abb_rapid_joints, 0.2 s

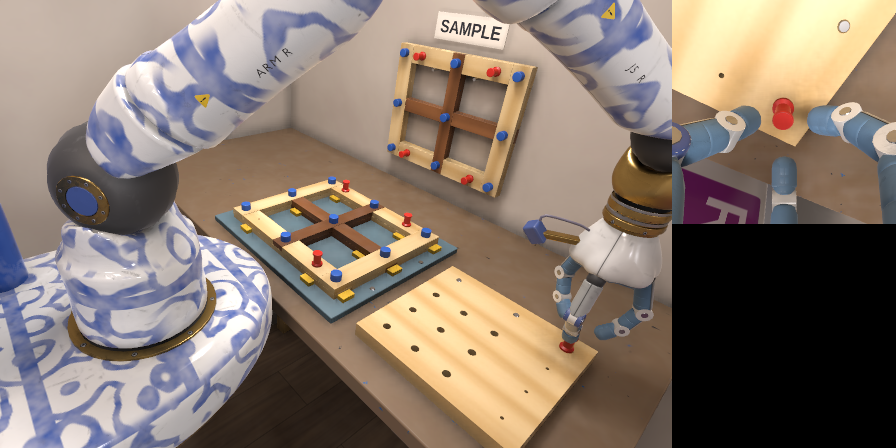R joints 48 43 14 82 -11 57 -31, 482 -338 918, -1 0 -100, 100 -1 -1, 36, tips 0 -26 146, 22 13 146, -22 13 146. Torso joints 538. Base. Camera -27 -411 1276, 59 63 -51, 75 -65 6
MoveAbsJ [47.8,43.4,14.1,81.6,-11.5,56.9,-30.7], vmax, fine, tool0;
g_MoveTo 36.0;
Set_thumb [0.0,-25.8,146.4];
Set_index [22.4,13.2,146.4];
Set_middle [-22.5,13.3,146.1];
Set_torso [537.6];
Set_base [0.0,0.0,0.0];

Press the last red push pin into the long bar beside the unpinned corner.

MoveAbsJ [47.6,44.1,13.8,83.0,-11.7,54.8,-30.4], vmax, fine, tool0;
g_MoveTo 28.8;
Set_thumb [0.0,-20.8,146.4];
Set_index [18.4,11.2,146.4];
Set_middle [-19.5,11.3,146.1];
Set_base [0.0,0.1,0.0];
